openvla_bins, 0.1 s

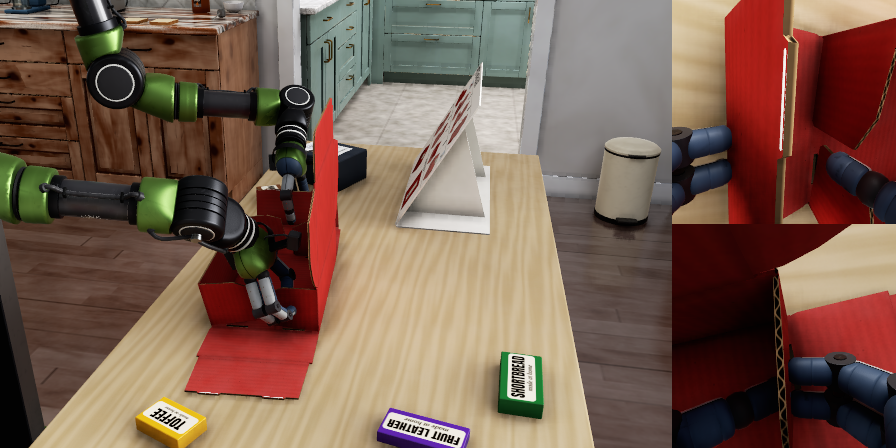R -72 141 1094, 44 85 29, -24 42 -88, 0, tips 0 -5 126, 12 10 129, -12 9 130. L -79 -4 1356, 6 100 4, -14 5 -99, 56, tips 0 35 132, 12 -39 134, -12 -39 134. Base. Camera 600, 0 -91 -41

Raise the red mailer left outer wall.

128 128 128 128 128 128 0 128 128 128 128 128 128 128 128 128 127 126 122 130 129 126 122 128 129 129 128 127 130 128 128 129 128 128 128
